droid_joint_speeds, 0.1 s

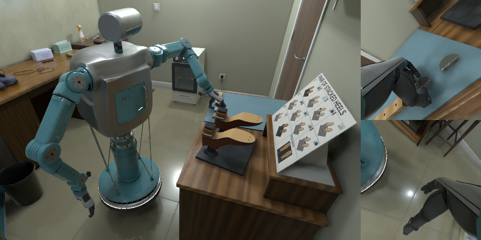R joints 31 50 -117 77 -15 -32 113, 108 -384 426, -49 -14 -86, 86 4 -50, 96, tips 15 -12 123, 21 106 124, 4 106 125. L joints 87 98 -113 116 24 -36 82, 399 507 754, 3 1 -100, -92 -38 -3, 20, tips 17 -22 106, 17 -72 108, 6 -43 74. Torso joints 221. Base. Camera 959 -607 1476, -52 66 -55, 78 62 1

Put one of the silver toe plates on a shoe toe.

[0.00, 0.00, 0.00, 0.00, 0.00, 0.00, 0.00, 0.00, 0.000, 0.000, 0.000, 0.000, 0.000, 0.000, 0.000, 0.000, 0.000, -0.01, -0.03, -0.04, -0.02, -0.08, 0.01, 0.08, 0.79, 0.000, 0.000, 0.000, 0.000, 0.000, 0.000, 0.000, 0.000, 0.000, 0.000, 0.000, 0.000, 0.00]
